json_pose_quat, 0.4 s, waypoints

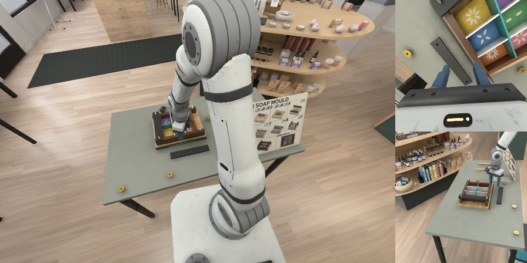R 451 131 943, 0 1 -100, 91 -42 0, 53. Base. Camera -4 137 1563, 59 -11 -80, -18 -98 0
{"arm": {"position": [0.451, 0.131, 0.943], "rotation": [0.001, -0.841, -0.541, -0.004], "gripper": 0.053}, "base": [0.000, 0.000, 0.000]}

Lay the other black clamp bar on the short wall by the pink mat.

{"arm": {"position": [0.410, 0.073, 0.903], "rotation": [-0.003, -0.694, -0.720, 0.001]}}
